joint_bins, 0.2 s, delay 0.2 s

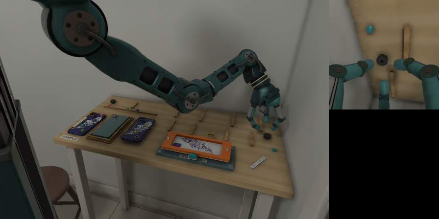R joints -6 46 65 -45 -93 -99, 669 -33 65, 24 -6 -97, -15 98 -10, 40, tips 0 -29 153, 25 14 152, -24 14 153. Torso joints 594. Base. Camera 28 -495 483, 40 80 -46, 89 -45 0

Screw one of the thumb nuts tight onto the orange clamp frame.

128 134 112 127 131 137 70 128 128 128 128 128 128 128 128 128 128 128 128 128
